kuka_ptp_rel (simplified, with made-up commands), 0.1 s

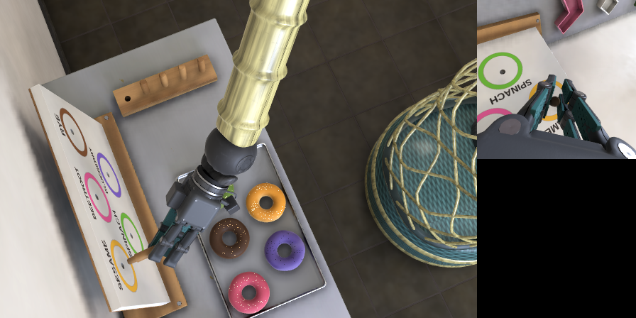R joints 123 6 27 97 -10 20 -148, 922 63 244, 70 47 -55, 7 71 70, 14. Torso joints 771. Camera 843 234 1428, -8 -24 -97, -95 32 0

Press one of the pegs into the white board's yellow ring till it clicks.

PTP_REL {A1 -0.31, A2 -0.10, A3 0.06, A4 -0.76, A5 -0.21, A6 -0.43, A7 0.16}
GRIP(0.0)
